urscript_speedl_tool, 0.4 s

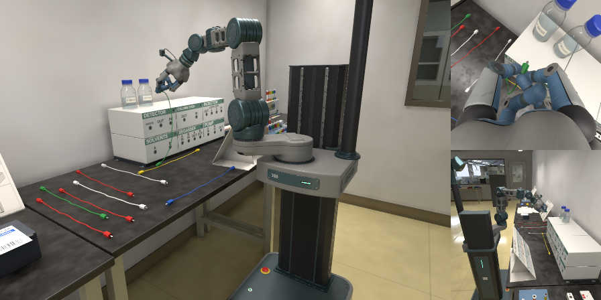R -278 100 1277, -66 72 21, 54 26 80, 0, tips 0 -25 160, 7 0 150, 0 -12 139, 23 0 98. Base. Camera 1250, -1 29 96, 100 2 0

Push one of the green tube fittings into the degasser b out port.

speedl(in_tool([-0.006, 0.231, -0.030, 0.00, 0.00, 0.00]), a=5)
rq_move(255)
set_thumb([0.000, 0.000, 0.000])
set_index([0.000, 0.000, 0.000])
set_middle([0.000, 0.000, 0.000])
set_ring([0.000, 0.000, 0.000])
set_base([0.000, 0.000, 0.002])
